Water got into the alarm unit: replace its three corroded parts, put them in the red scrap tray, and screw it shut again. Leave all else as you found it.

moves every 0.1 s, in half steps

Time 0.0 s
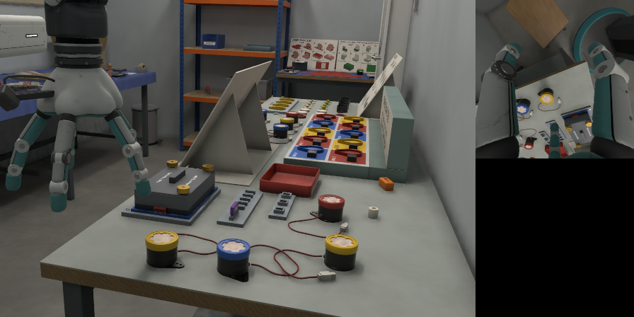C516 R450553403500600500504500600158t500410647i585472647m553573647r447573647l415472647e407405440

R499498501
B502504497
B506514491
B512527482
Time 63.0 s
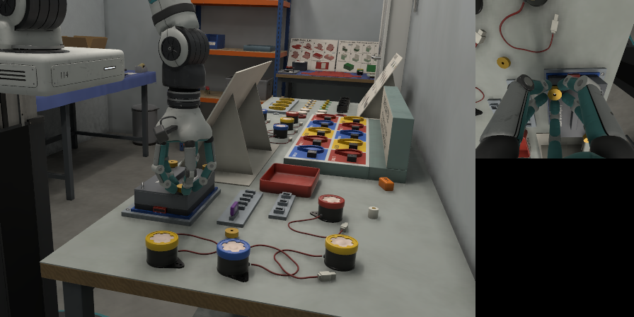C516 R477575462500600500476500597027t500478646i521493646m512517646r488517646l480494646e436422487

R497500501498608499500t500499500m502502500r499501500
R498498499498608499500l499499501
R498498499501610498500t500499501i501500501r499501501
R498498499501610498500
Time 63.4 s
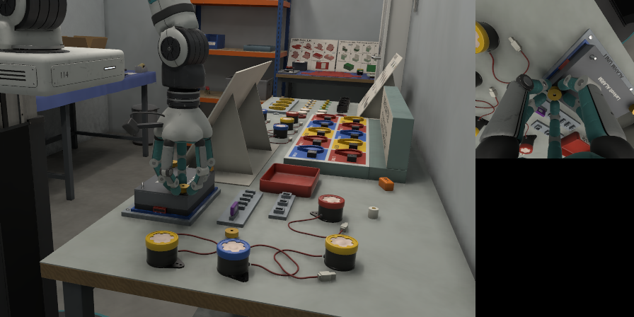C516 R477575462500600500553500585030t500477647i522493647m514519646r487519646l478493647e436422487

R497498501500608500500
R499498502500608500500
R500500500500610500500
R498500499501610498500
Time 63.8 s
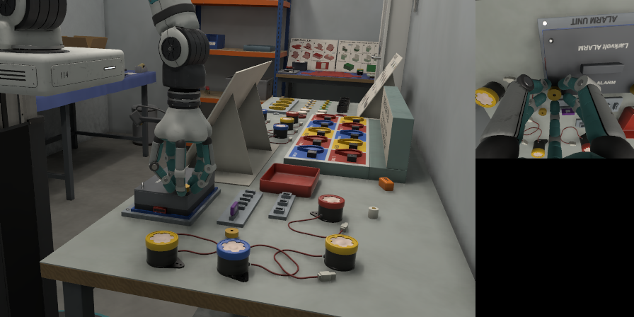C516 R477575462500600500598500521031t500477647i522493647m514519646r486519647l478493647e436422487

R497498501501608498500
R497498501500608500500
R498498499500610500500
R498498499500610500500
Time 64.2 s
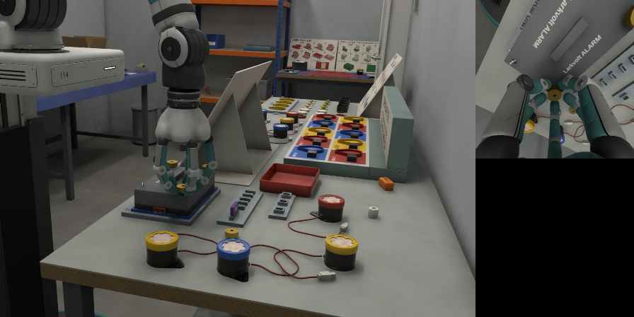C516 R477575462500600500583500444031t500477647i522493647m514519646r486519647l478493647e436422487

R498498499498610499500
R497498501498608499500
R497498501501608498500
R497498501501610498500
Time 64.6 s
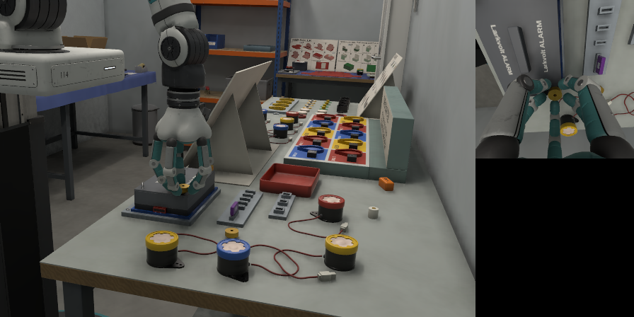C516 R477575462500600500517500402031t500477647i522493647m514519646r486519647l478493647e436422487

R498500499500610500500
R500500500500608500500
R500498500501608498500
R497498501499610497500
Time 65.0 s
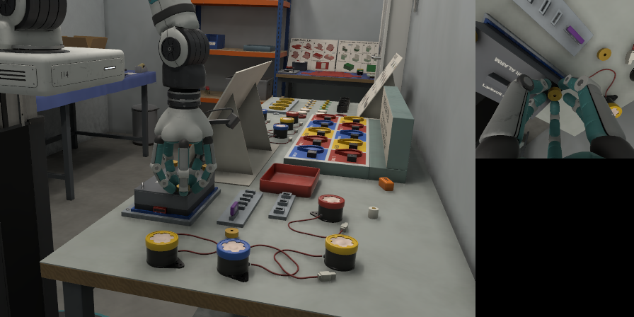C516 R477575462500600500441500419031t500477647i522493647m514519646r486519647l478493647e436422487

R497498501498610499500
R497498501500608500500t500503500i497501500m499499501r502498500l502501500
R498498499500608500500t500506500i494502500m498497501r503495500l505502500
R498500499500602500500t500506500r503495500l505502500
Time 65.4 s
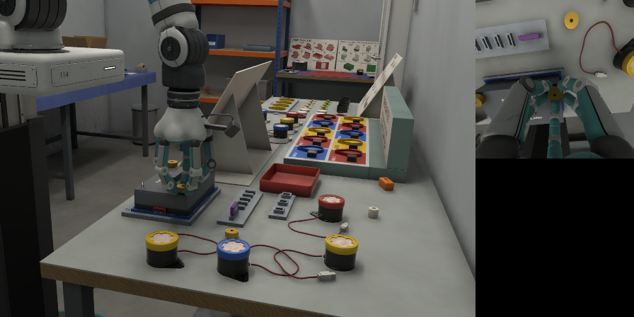C516 R477575461500600500401500485025t500481647i519494647m513518647r488516647l481494647e436422487

R497500501500562500500m497495500l504502500
R497498501500512500500t500504498i494502497m496495497r504495497l505502497
R497498501500454500500t500508495i489504493m493491494r507491493l510503494
R497498501500414500500t500507496i490504494m495494495r506492494l508502495
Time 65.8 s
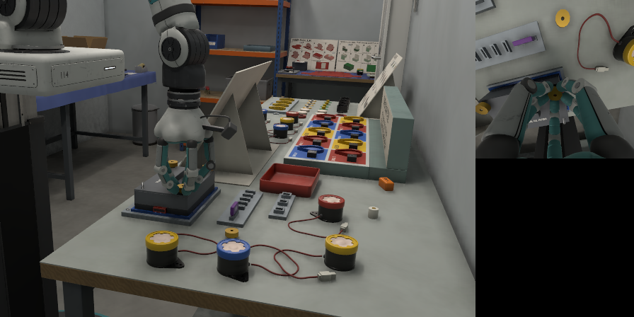C516 R477575462500600500402500480020t500482647i518495647m511515646r489514646l484494646e436422487

R497498501500396500500t500507496i490503494m496493495
R498496499500392500500t500510495i485504492m493490493r509490493l511504493
R498496499500390500500t500510494i485504491m493489493r510489492l512504493
R498496499500392500500
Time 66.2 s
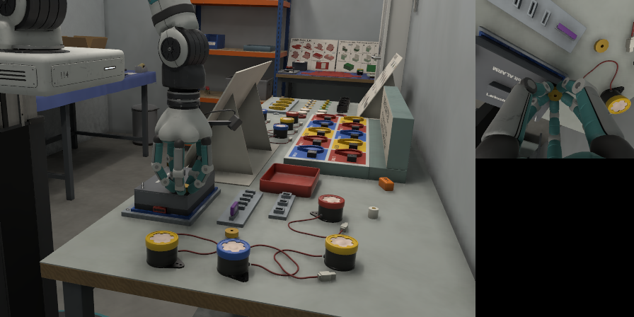C516 R477575462500600499445499416020t500483646i517495646m511515646r489514646l484494646e436422487

R498496499500392500500
R498496499500392500500
R498496499500392500500
R498496499500392500500
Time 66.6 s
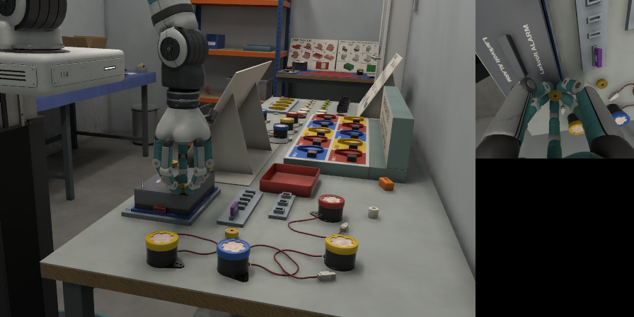C516 R477575462500600499521499402020t500483646i517495646m511515646r489514646l484494646e436422487

R500496500500392500500i485502492l511505493
R499498502500392500500
R497498501499392502500
R497498501499392502500
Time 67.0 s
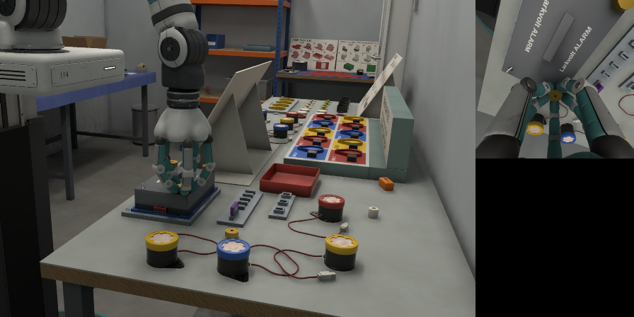C516 R477575462500600499584500446020t500483646i517495646m511515646r489514646l484495645e436422487

R497496501500392500500
R497496501500392500500
R497496501500392500500
R499498502499392502500t500509495m494489493r511490492l511503494
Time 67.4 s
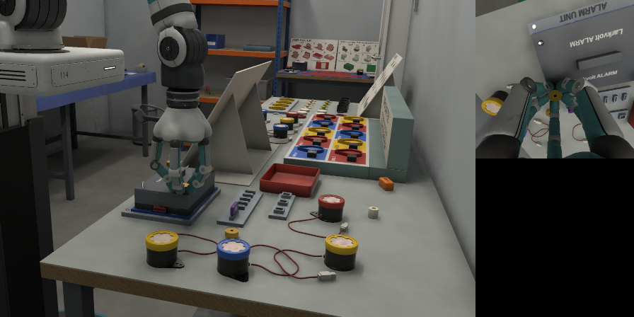C516 R477575461500600500597500522020t500483646i517495646m511515646r489514646l484495645e435422487

R499498502499392502500
R499496502500392500500
R497496501500392500500
R497498501499392502500
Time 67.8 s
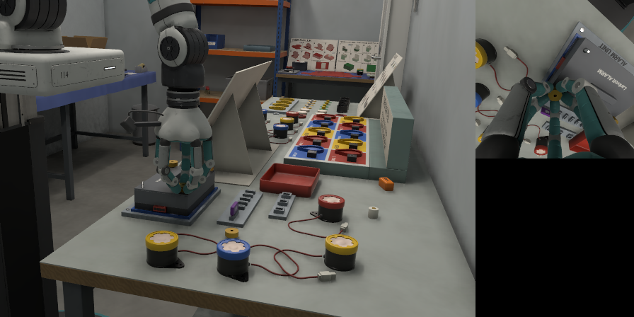C516 R477575462500600499552500585020t500483646i517494646m511515645r490514646l484495645e435422487

R497498501499390502500
R497498501500390500500
R497496501500392500500
R497496501500392500500
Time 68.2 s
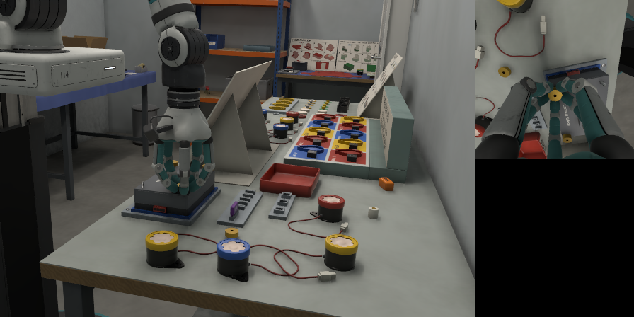C516 R477575462500600499475501597020t500483646i517494646m511514645r490514646l484495645e436422487

R497496501500394500500i486503493m494491495r509490493l510503495
R497498501500422500500t500504498i494501497m497496498r504496497l505501498
R497498501500460500500t500499500i499500500m500501500r500501500l500501500
Ri501500500l499500500
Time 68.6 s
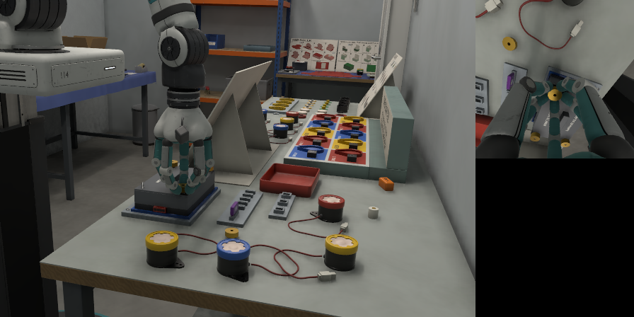C516 R477575462500600500434500575022t500481646i518494647m512516646r489515646l483494646e436422487

R498496499500498500500m501500500r500501500
Rt500500499i500500499m501500499l499500499
Rt500499499i501499499m501501499r499502499l499500499
Rt500498499i502499499m501502499l498500499
R497498501500502500500t500498500m501502500r499502500
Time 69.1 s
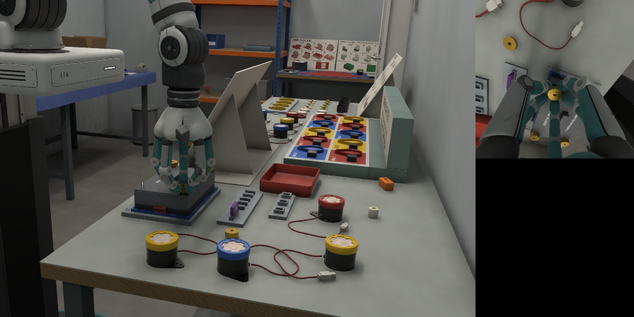C516 R477574462500600500434500575026t500479645i520493646m513517645r488517646l481494645e435422487

R497498501500536500500i502499501m501501501l498499501
R497500501500578500500t500498501i502500501m500501501r499501501l498499501
R498500499500602500500m500501501
R498498499500608500500m500501501r499501500
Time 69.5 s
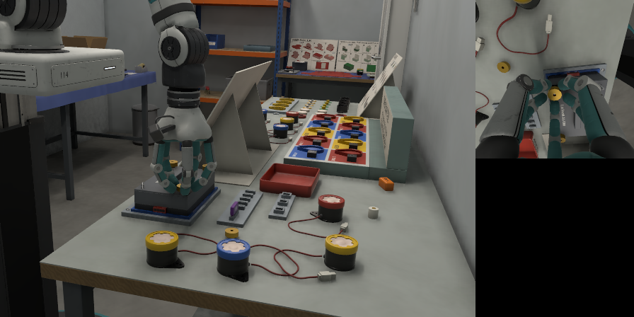C516 R477575462500600500485500599029t500477646i522493647m513518646r487518646l479493646e436422487

R498498499501610498500
R497498501501610498500
R497500501500610500500
R500500500500608500500l499500500
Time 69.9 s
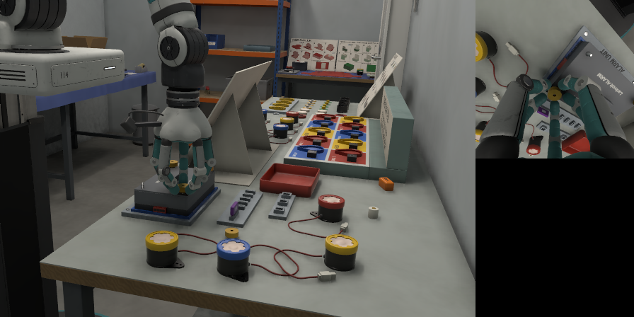C516 R477575462500600500561500579030t500477646i522493647m514519647r486519646l479493646e435422487

R500498500500608500500
R498498499500610500500
R497498501500610500500
R497500501500608500500
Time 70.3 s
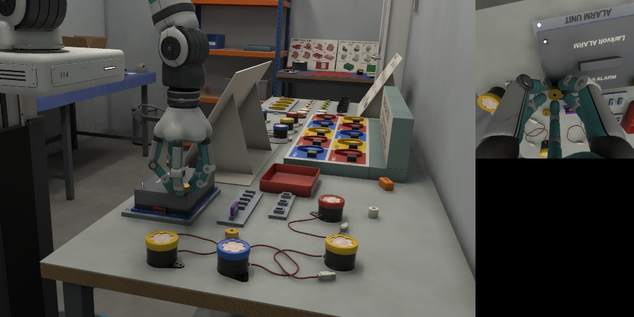C516 R477575462500600500599500511031t500477646i522493647m514519647r486519646l478493646e436422487

R497500501498608499500
R498498499498610499500
R498498499501610498500
R498498499501610498500
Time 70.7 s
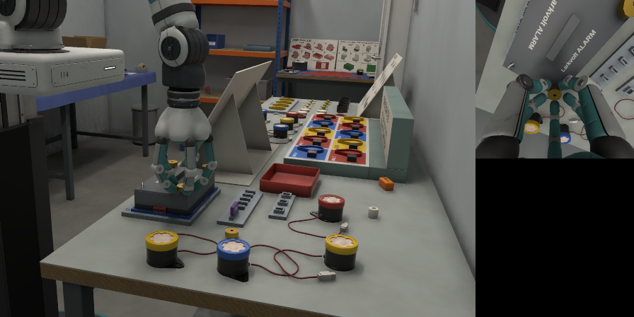C516 R477575462500600500577500436031t500477646i522493647m514519647r486519646l478493646e436422487

R497500501501608498500
R499498502500608500500
R497498501500610500500
R498498499500610500500
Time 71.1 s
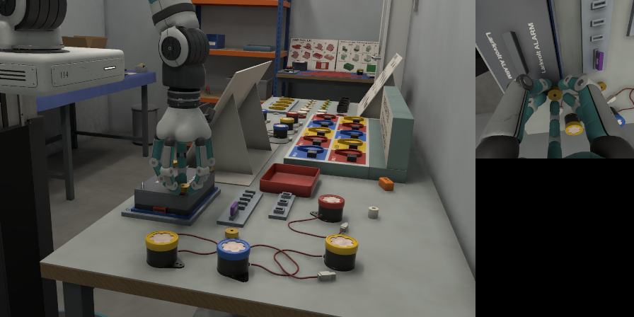C516 R477575462500600500508500400031t500477646i522493647m514519647r486519646l478493646e436422487

R498500499499608497500
R498500499499608497500
R497498501500610500500
R497498501500610500500
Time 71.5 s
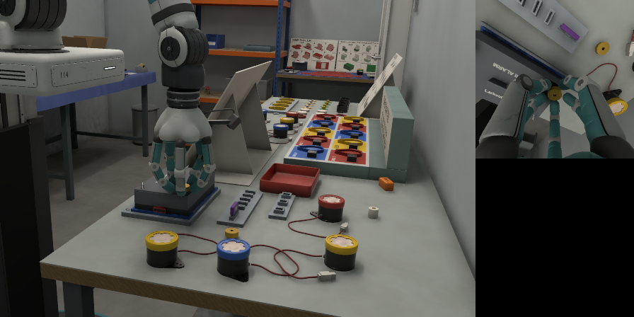C516 R477575462500600500433499425031t500477646i522493647m514519647r486519646l478493646e436422487

R500498500500608500500
R498500499501608498500t500503500i496501500m498497500r502498500l502501500
R497500501501610498500t500505500i495501500m497496500r502497500l504501500
R497498501500584500500m497496500r502497500
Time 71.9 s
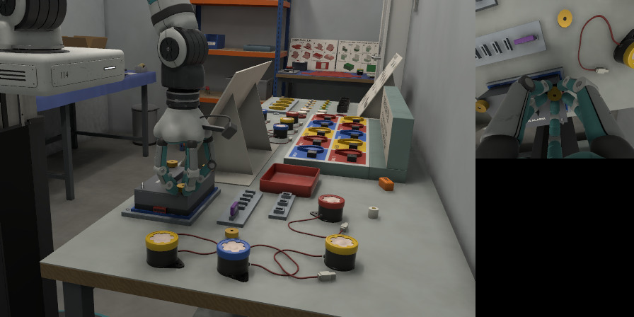C516 R477575462500600500400500494025t500480647i519494647m512516647r488517646l480494646e436422486

Rt500504500i496501500m498497500r503496500l504501500
R499498502500482500500t500502499i497501498m498498498r501499499l501500499
R497500501500432500500t500505497i492503495m495493495r504495496l506502496
R497500501500402500500t500507496i489504494m493490493r506492495l509503495
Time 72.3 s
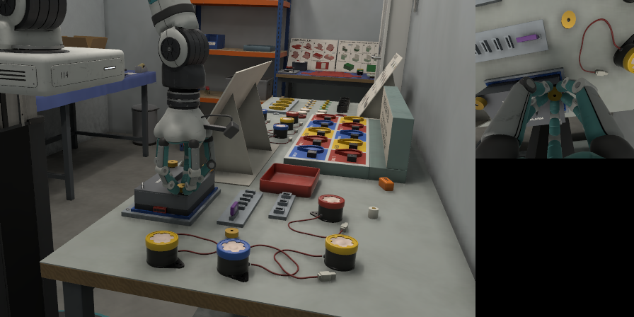C516 R477575462500600500404500471021t500482646i517494646m511515646r489515645l482494645e436422487

R497498501500392500500t500508496i488504494m493489494r506492495
R497496501500392500500t500509495i487504493m492488493r508491494l511504494
R497498501500392500500i486504492m492488492r508491493
R497498501500392500500t500509495l512504494
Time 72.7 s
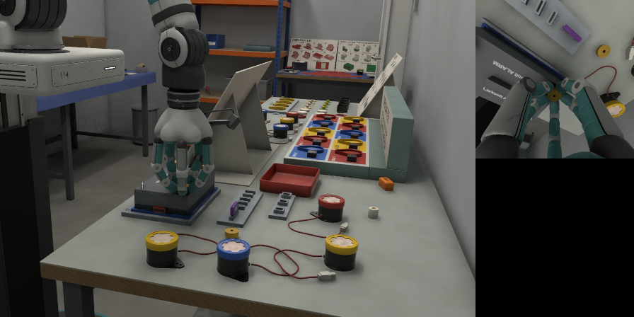C516 R477575462500600500454500411020t500482646i516495646m510514646r489514645l483494645e436422487

R497498501500392500500
R497496501500392500500r508491494
R497496501500392500500
R497498501500392500500
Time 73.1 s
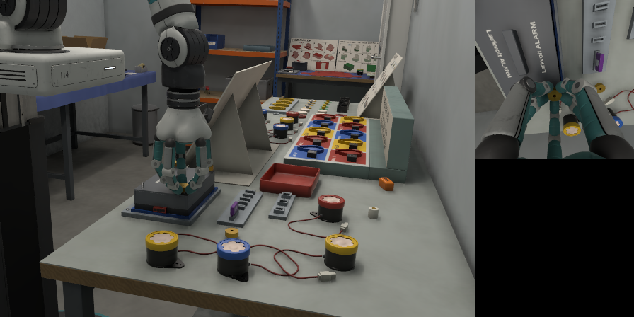C516 R477575462500600500531500405020t500482646i516495646m510514646r489514645l483495645e436422487

R498498499499392502500
R498498499499392502500
R497498501500392500500
R498498499500392500500
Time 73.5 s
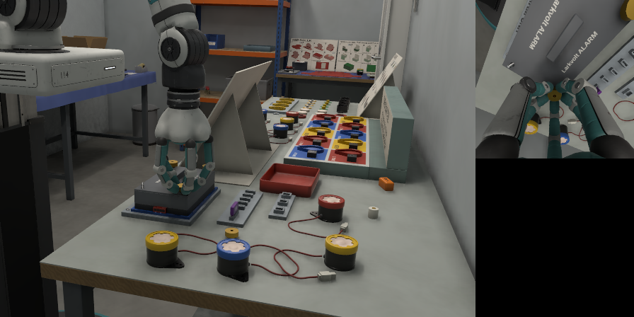C516 R477575462500600500589500455020t500482646i516495646m510514646r489514645l483495645e436422487

R498498499500392500500
R498498499500390500500
R498498499500392500500
R498498499500392500500
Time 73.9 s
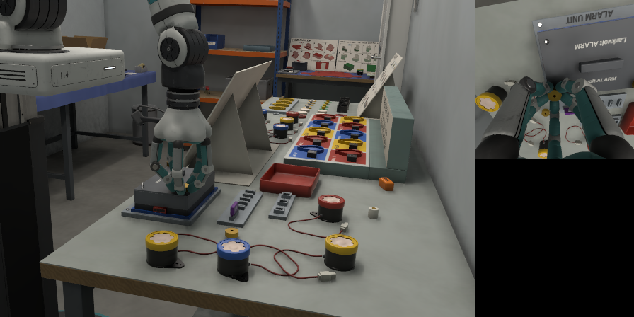C516 R477575462500600500595500532020t500482646i516495646m510514646r489514645l483495645e436422487

R498498499500392500500
R498498499499392502500
R500498500499392502500r509491494
R500498500500392500500
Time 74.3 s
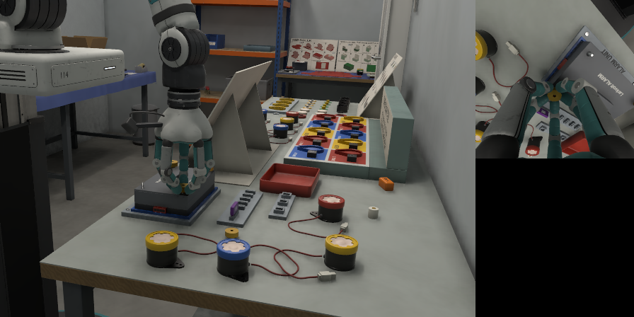C516 R477575462500600500543501590020t500482646i516494646m511514646r489514645l483495645e436423487

R497498501500392500500
R497498501500392500500
R497498501500392500500
R497498501500392500500
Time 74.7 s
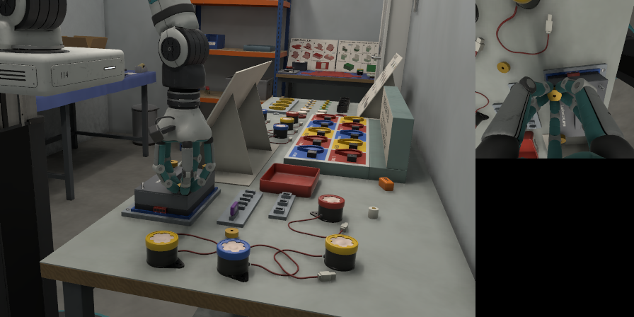C516 R477575462500600500466500594020t500482646i516494646m511514646r489515645l483495645e436422487

R497496501500404500500
R497492501500440500500
R497490501500476500500
R497492501500494500500i488504493m491490493r508492494l512502494
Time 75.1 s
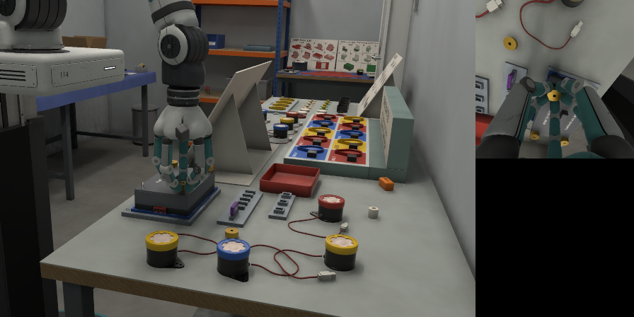C516 R477574462500600499434500575020t500482646i516494646m511514646r489515645l483495645e435422487

Rt500506497i492503496m493493496r506495496l508501496
hold
Rm494492495
R498494499
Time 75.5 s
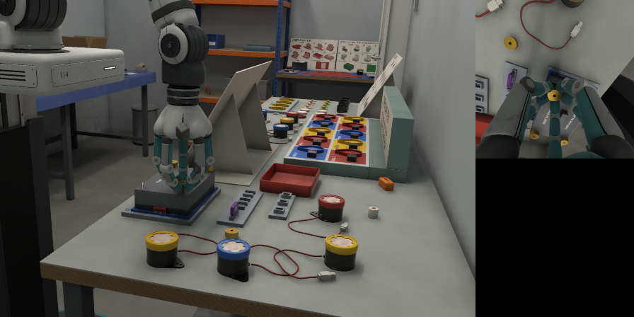C516 R477574462500600500434500575020t500482646i516494646m510515646r489515645l482494645e435422487

R498482499
R508468498500506500500
R533462494500528500500
R560468487500552500500
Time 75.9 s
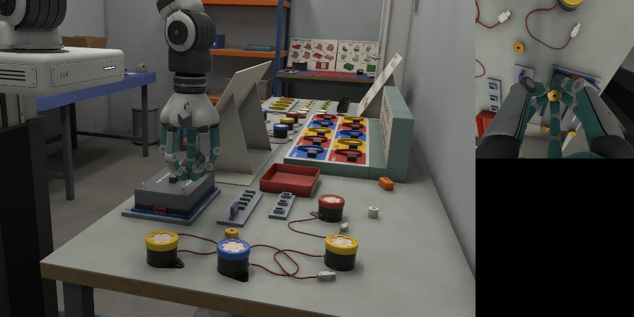C516 R482567461500600499445500583020t500482646i516494646m510515646r489515645l482494645e433420489

R581488481500572500500i490504494m493491494r506493495l509501495
R591508480501586498500t500508496i489505494m492490493r507492495l511502495
R591522480501592498500t500509495i487505493m491488492r508491494l512503494
R587528479498594499500
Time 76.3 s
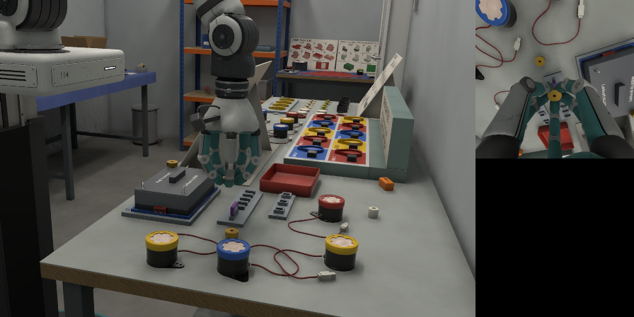C516 R501570456499600500504500600020t500482646i516495646m510514646r489515645l483494645e442427487

R584534480498592499500l512503493
R580542482499586497500
R563552485499568497500
R541556489499546497500
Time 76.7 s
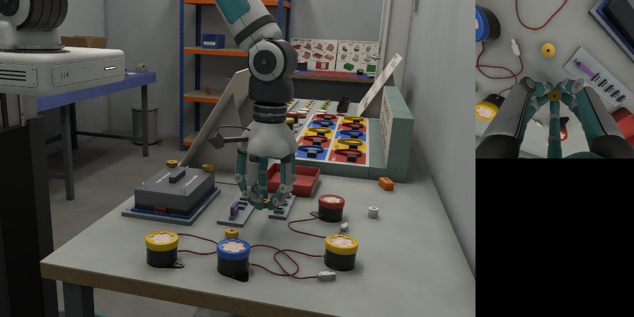C516 R516580453499600499557501582020t500482645i516495646m510515646r489515645l483494645e454440483

R518550495501524498500
R503540499
R497530501t500508496i488504493l511502494
R496520499498500499500t500505498i493502496m495493496r505495497l506501497
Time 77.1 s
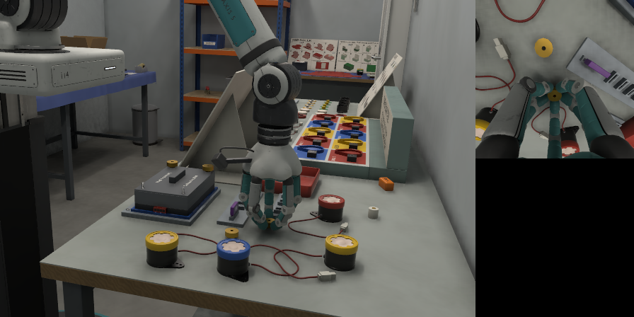C516 R518588453500600500562500578020t500482646i516495646m510514646r489515645l483494645e458447481

R498510499t500501499i498501499m499498499r501499499l502500499
Rt500500499i501500500m500501500r500501500l500500499
Rt500500499m500501500r500501500l499500500
R497498501t500499500i501500500m500501500r500501500
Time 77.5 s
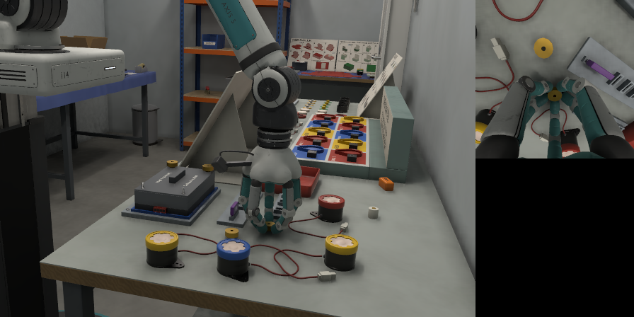C516 R518589453500600499562501578023t500481645i518494646m511516647r488516646l481494645e459448481

Rm500500499l499500500
Rt500496500i503499499m502503499r498503499l497499500
Rt500495500i506498500m504505500r497504500l494498500
Rt500495501l495498501
